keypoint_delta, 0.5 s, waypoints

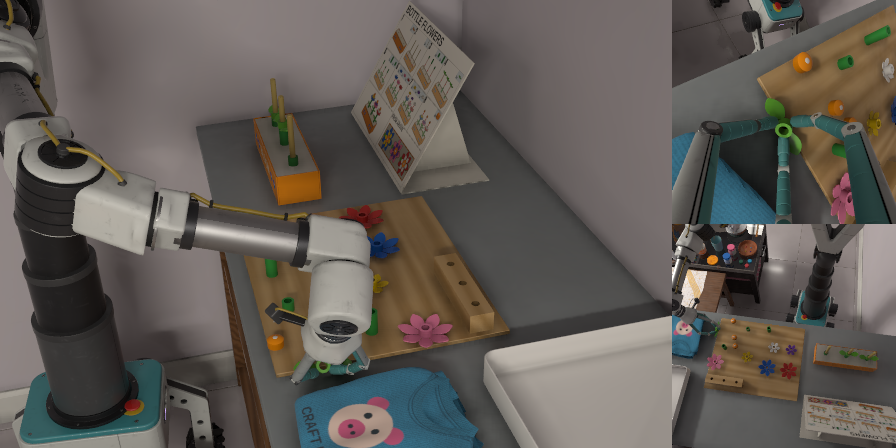R -64 891 1066, -13 82 56, 73 -30 61, 19, tips 0 -15 200, 14 8 200, -15 8 200. Base. Camera 1709, -3 52 86, 100 5 0

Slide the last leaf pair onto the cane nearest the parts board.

R500495501513495511487506489t500510496i486492494m514493494 B500500500
